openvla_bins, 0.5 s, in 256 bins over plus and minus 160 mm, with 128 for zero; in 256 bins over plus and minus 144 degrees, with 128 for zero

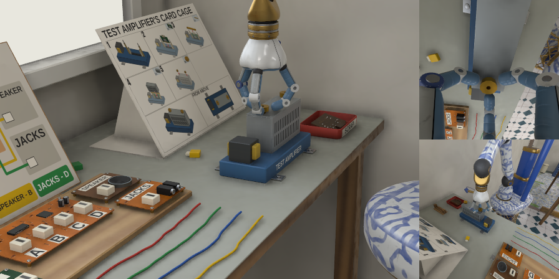R 106 -56 1388, 2 95 32, 65 23 -72, 33, tips 0 -25 132, 21 12 132, -21 13 132. Camera 503, -2 -95 -32

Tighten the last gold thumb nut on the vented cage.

128 128 128 128 117 124 59 128 129 128 127 128 128 129 128 128
